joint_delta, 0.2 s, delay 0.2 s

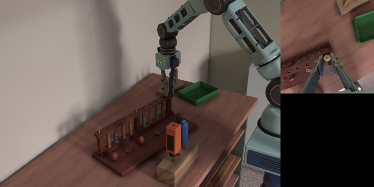R joints 3 38 -19 92 15 52 -6, 541 -153 146, -1 0 -100, -37 -93 0, 22. Torso joints 429. Base. Camera -139 1143 938, 47 -74 -48, -85 -52 -4

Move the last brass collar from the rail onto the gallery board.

R491478492495493527518491 B500500500
